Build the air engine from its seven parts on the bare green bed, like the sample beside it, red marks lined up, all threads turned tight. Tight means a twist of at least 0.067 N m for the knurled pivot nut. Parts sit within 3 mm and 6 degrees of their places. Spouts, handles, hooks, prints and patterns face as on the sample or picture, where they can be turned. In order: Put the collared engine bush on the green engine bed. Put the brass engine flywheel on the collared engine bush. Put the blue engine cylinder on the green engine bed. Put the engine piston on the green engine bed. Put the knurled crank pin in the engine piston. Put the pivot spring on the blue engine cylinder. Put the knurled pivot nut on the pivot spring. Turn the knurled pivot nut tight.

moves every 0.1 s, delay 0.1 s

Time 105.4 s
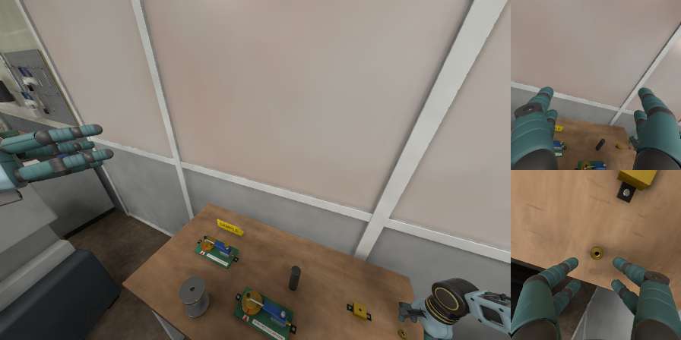C530 R625674303500600499507501600046t519469631i519531631m481531631r481469631e627567247 L431529318562507578573460445112t519566631i519434631m481434631r481566631e394599256

R499507500t500505500i500495500m500495500r500505500
R498514501
R498519501t500505500i500495500m500495500r500505500
R498518500t500505500i500495500m500495500r500505500
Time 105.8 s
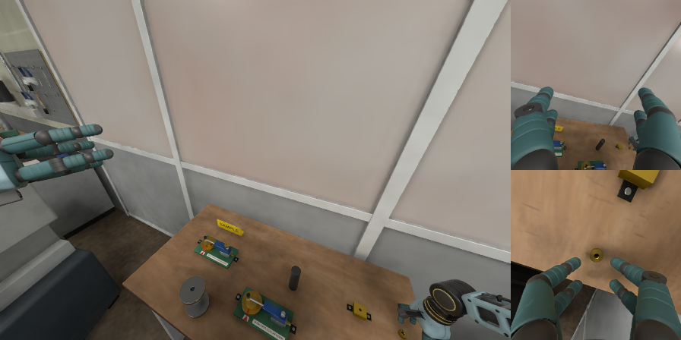C530 R624677303500600499506501600038t519473631i519527631m481527631r481473631e627568247 L431529318562507578573460445112t519566631i519434631m481434631r481566631e394599256

R499512499t500505500i500495500m500495500r500505500
Rt500505500i500495500m500495500r500505500
Rt500506500i500495500m500495500r500505500
Rt500506500i500495500m500495500r500505500
